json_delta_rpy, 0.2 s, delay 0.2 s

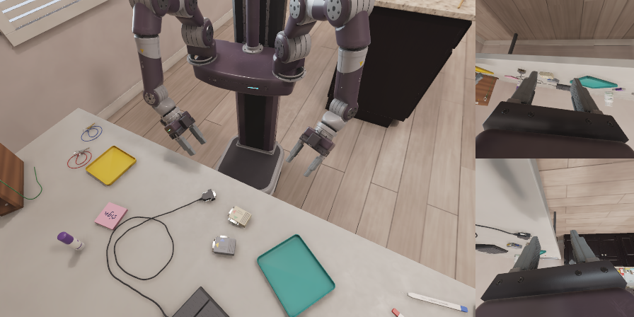R 441 -47 71, 18 63 -75, -98 12 -14, 59. L 422 318 84, 65 -38 -66, 48 88 -3, 65. Camera 924 326 750, -56 -25 -79, -35 94 -5

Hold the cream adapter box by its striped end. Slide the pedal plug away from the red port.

{"right": {"position": {"x": 29.0, "y": 19.9, "z": 3.0}, "rotation": {"roll": -4.3, "pitch": -1.5, "yaw": 10.3}}, "left": {"position": {"x": 41.3, "y": -18.8, "z": -1.3}, "rotation": {"roll": 6.0, "pitch": 1.5, "yaw": -14.8}}}
